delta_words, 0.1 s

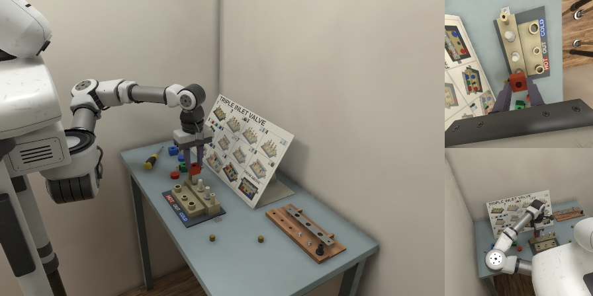R -85 529 890, 0 100 1, -86 1 -51, 31. Base. Camera 646, 1 47 88, 100 -1 0

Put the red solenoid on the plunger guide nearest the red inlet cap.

R right 0 tipaway 0 close 7 B500500500
